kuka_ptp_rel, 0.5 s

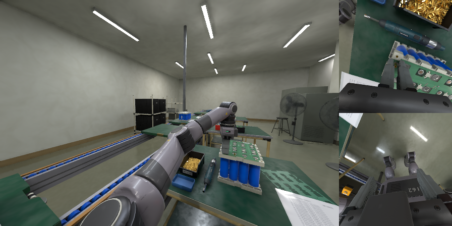R joints 159 -10 -126 54 -12 106 -130, 340 20 359, 0 0 -100, 0 -100 0, 94. L joints 107 49 -80 43 -100 114 136, 508 518 165, -1 1 -100, 59 81 0, 12. Torso joints 240. Camera 86 88 408, 30 95 -11, 95 -30 0

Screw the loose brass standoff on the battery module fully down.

L: PTP_REL {A1 0.08, A2 0.14, A3 -0.25, A4 0.31, A5 0.18, A6 -0.14, A7 -11.33}
L: GRIP(0.3)
